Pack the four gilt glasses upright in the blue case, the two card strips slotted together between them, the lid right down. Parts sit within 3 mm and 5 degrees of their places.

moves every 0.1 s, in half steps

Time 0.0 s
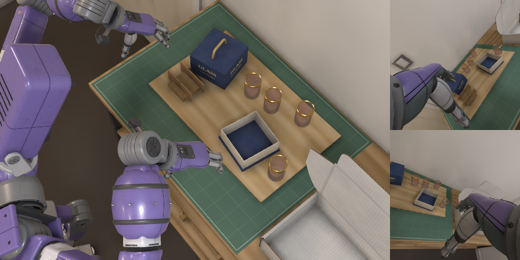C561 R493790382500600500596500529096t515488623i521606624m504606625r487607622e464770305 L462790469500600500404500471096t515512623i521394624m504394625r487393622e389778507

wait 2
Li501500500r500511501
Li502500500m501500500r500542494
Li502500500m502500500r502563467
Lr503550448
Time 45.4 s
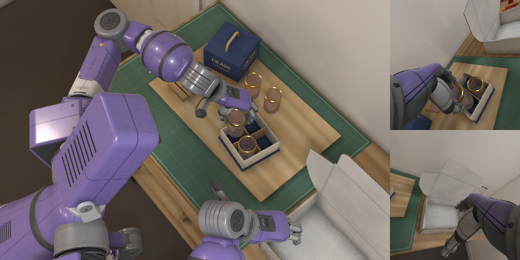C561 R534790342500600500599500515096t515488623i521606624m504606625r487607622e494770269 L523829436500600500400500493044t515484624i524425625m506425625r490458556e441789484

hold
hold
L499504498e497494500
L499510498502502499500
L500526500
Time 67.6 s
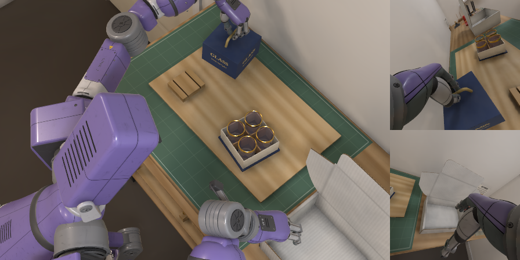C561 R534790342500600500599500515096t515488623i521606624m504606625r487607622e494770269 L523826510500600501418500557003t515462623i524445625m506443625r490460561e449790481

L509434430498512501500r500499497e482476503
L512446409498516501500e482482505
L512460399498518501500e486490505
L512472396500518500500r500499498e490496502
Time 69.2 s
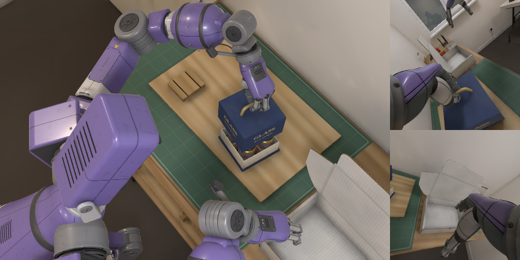C561 R534790342500600500599500515096t515488623i521606624m504606625r487607622e494770269 L533807435500600500449500586003t515462623i524445625m506444624r489457556e457783477

L503522493
L500514497500500500500
L500506500
hold
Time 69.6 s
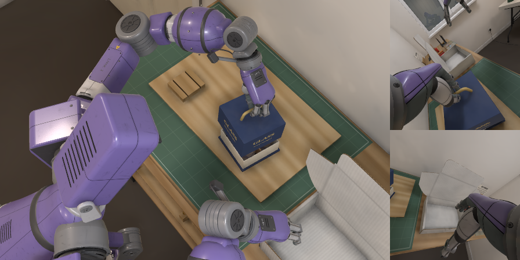C561 R534790342500600500599500515096t515488623i521606624m504606625r487607622e494770269 L533811433500600500450500586003t515462623i524445625m506444624r489457556e457784477

hold
hold
L501502502502496499500
L503508500502494499500
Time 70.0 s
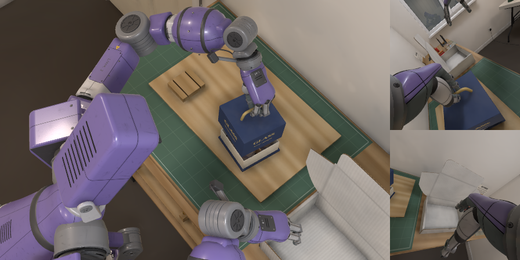C561 R534790342500600500599500515096t515488623i521606624m504606625r487607622e494770269 L533811434500600500449500586003t515462623i524446625m506444624r489457556e457784477

L503522500e491500504
L500536500500498500500
L500536500
L498532501
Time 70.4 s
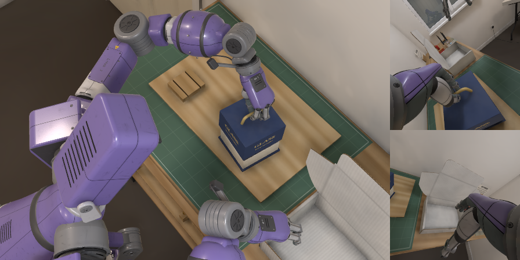C561 R534790342500600500599500515096t515488623i521606624m504606625r487607622e494770269 L534817434500600500447500585003t515462623i524445625m506444624r489457556e456786478

L500522500t501492498m500505497
L500518500
L500516500
L500516500
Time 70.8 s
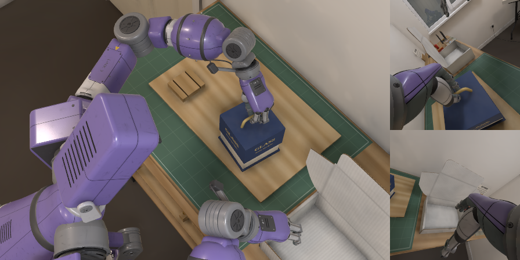C561 R534790342500600500599500515096t515488623i521606624m504606625r487607622e494770269 L534821434500600500447500585003t515463624i524446625m506444624r489457556e455787479

L500510500
L500504500
hold
hold
